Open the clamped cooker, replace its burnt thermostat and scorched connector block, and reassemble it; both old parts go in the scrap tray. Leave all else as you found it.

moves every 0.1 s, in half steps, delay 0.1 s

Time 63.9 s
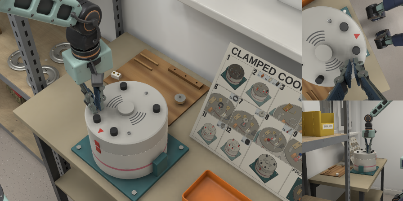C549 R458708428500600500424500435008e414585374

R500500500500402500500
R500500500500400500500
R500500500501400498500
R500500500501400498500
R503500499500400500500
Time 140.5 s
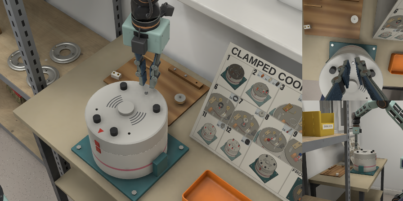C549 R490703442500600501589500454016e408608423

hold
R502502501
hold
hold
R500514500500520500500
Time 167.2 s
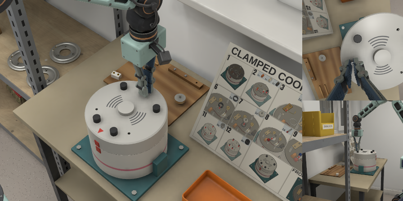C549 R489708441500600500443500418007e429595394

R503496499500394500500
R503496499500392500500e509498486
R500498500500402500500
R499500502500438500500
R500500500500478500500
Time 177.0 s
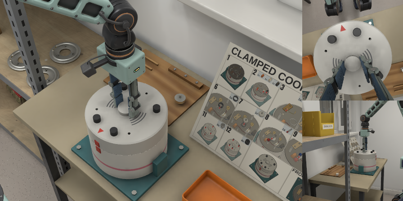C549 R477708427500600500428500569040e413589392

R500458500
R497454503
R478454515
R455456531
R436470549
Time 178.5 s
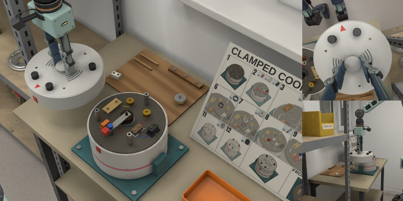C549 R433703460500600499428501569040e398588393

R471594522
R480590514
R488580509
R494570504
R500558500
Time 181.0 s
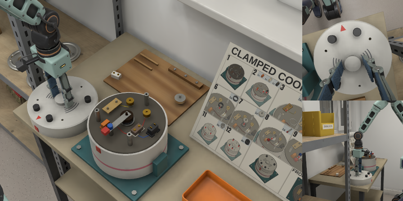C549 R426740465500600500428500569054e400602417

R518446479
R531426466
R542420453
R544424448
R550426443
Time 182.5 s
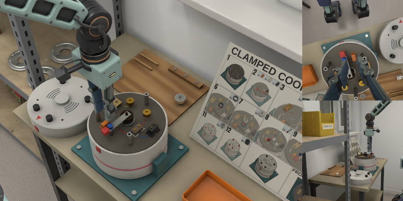C549 R465706421499600501428499569026e407585380

R507508492
hold
hold
hold
R499508502
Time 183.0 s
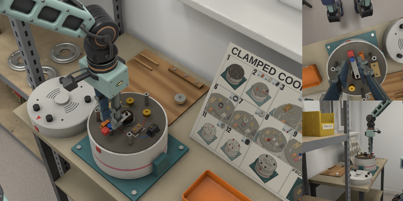C549 R468708417500600500428500569026e408585381

R500514500500498500500
R500516500
R500516500
R500512500
hold
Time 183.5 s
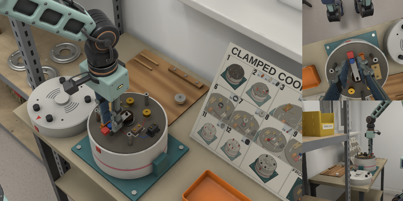C549 R468711418500600500427500568026e409586383

hold
R500498500500500500474
hold
hold
hold
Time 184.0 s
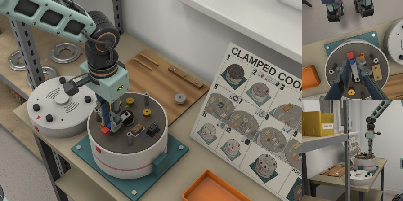C549 R468712417500600500427500568014e409586383

hold
hold
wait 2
R500496500
R500492500
R500488500
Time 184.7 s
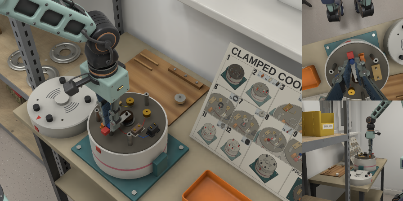C549 R468712418500600500427500568013e409586383

R500484500
R500490500
R500492500
hold
hold
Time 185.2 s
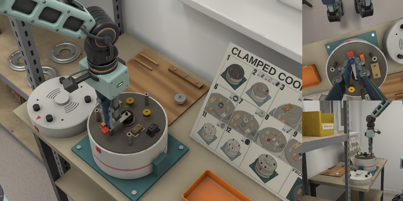C549 R468709418500600500427500568013e408585381

hold
R500496500
R501492503
R505488510
R509486522
R524488551e506512542
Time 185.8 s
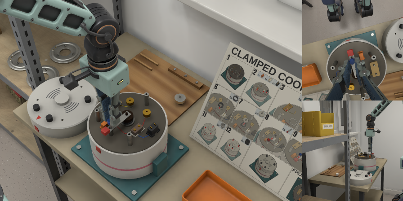C549 R468707418500600500427500568013e408585381

R540490580
R547496595
R547500595
R548500598
R546502593
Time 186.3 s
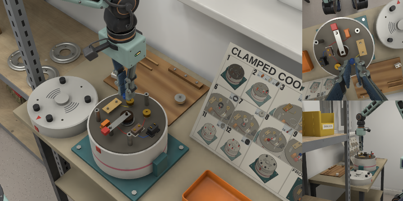C549 R478705439499600499427500568013e414592399

R538510577
R530520564
R526548552
R523578544
R520598539
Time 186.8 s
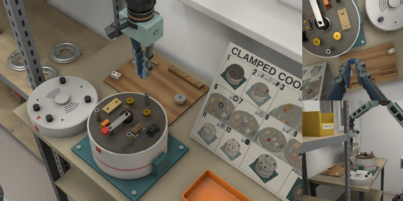C549 R488710460499600499427500568013e423605414

R518600534e526558547
R514602526
R510602520
R507586511
R503564503
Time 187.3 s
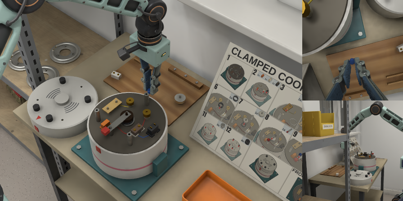C549 R492738468499600499427500568013e432621426

R498538499
R499516497
hold
hold
hold
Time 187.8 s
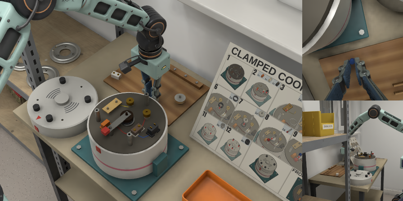C549 R493747469500600500427500568013e434626428

R502506501
R501514503
R499518502
R500518500
hold
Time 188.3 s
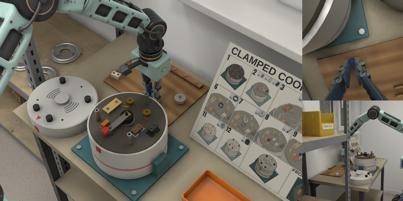C549 R493750469500600500427500568013e435627429

hold
R500506500500500500513
hold
hold
hold
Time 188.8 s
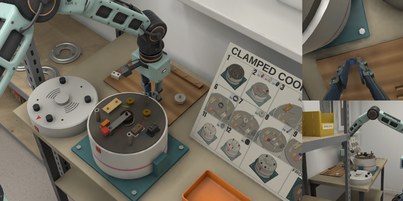C549 R493751469500600500427500568026e435628429

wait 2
R498496499
R498490499
R500480500
R502468501
R500440500
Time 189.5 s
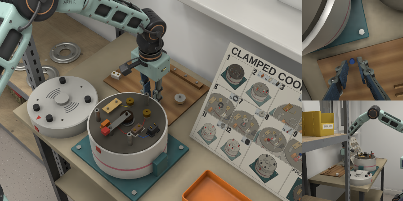C549 R493749469500600500427500568026e435627429

R500414500
R501400498
R499396496e473456475
R490402480
R481412464
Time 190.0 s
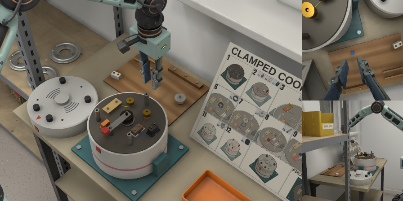C549 R493726468500600500427500568026e429615423

R479426459
R477440458
R468460440
R460476420
R454488409
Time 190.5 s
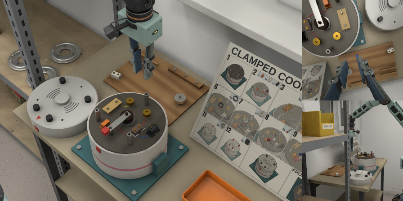C549 R486707456500600500427500568026e420601410

R452496409
R450498406
R452498407
R452500407
R453504411
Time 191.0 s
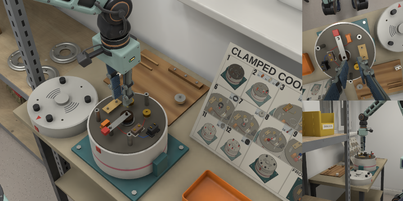C549 R473705431500600501427500568026e411588390

R461512429
R474518448
R487514472
R496506492
hold
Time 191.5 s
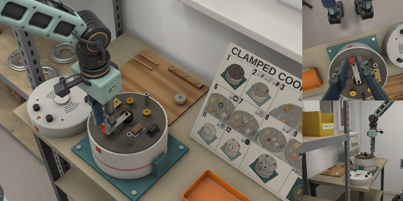C549 R464708414500600501427500568026e406584376

R500502500
hold
R500500500
hold
R500504500
R500510500
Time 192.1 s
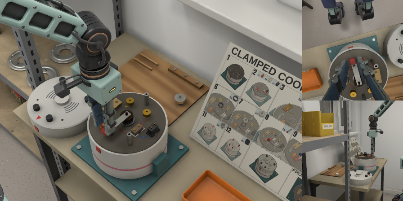C549 R464709413500600500427500568026e406584376

R500514500
R500516500
R500516500
R500514500
hold
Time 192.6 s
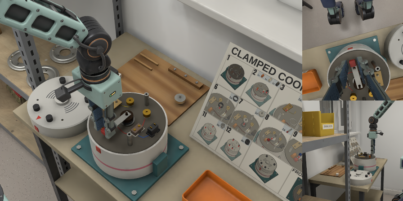C549 R464712413500600500427500568026e407585379

hold
R500500500500502500474
hold
hold
hold
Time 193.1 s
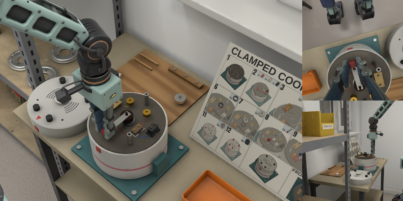C549 R464713413500600500428500569016e408585380

hold
hold
hold
hold
R500490500
R501478503
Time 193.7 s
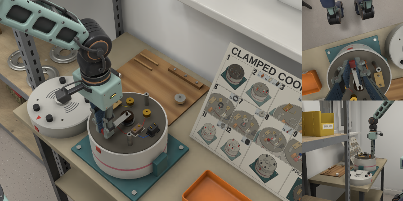C549 R464713413500600500428500569015e408585380

R502470511
R508470526
R516476557
R524484587e509516565
R526494600
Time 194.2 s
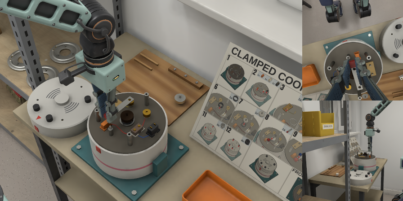C549 R466706422500600500428500569015e407585380

R527500603
R528502601
R528500601
R526500588
R522504576
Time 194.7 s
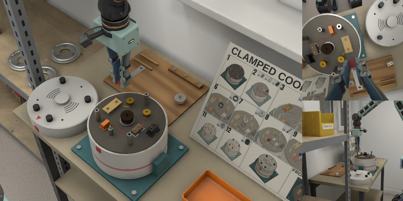C549 R474705450499600499428500569015e412593402

R516520552
R511536540
R512560544
R516578552
R517588555
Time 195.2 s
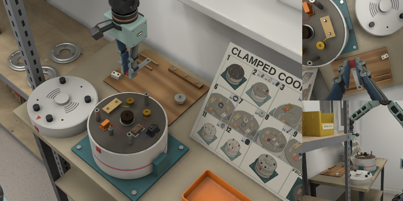C549 R478716465499600499428500569015e418603414

R516588552e522562557
R513590547e520564552
R511592540
R508582524
R503564510
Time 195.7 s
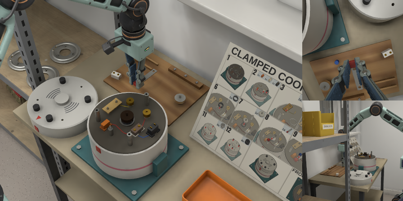C549 R482741478499600499428500569015e426621429

R499534502
R500512500
hold
hold
hold
R499504497
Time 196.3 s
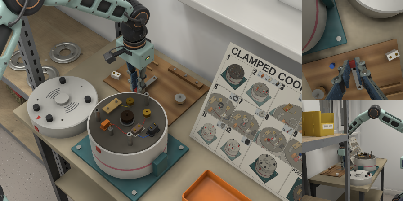C549 R482747478500600500428500569015e428626432

R497510497
R498514499
R500514500
R500512500
R500510500
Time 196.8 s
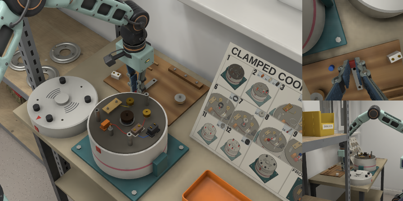C549 R482750478500600500428500569015e428628433

R500506500
hold
hold
R500504500500500500511
hold
hold
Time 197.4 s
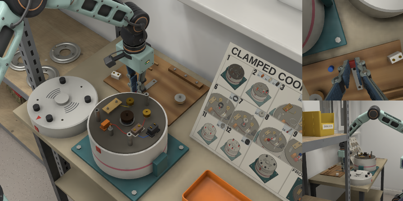C549 R482751478500600500428500569017e429628433

hold
hold
hold
R500500500
R500494500
R500480500
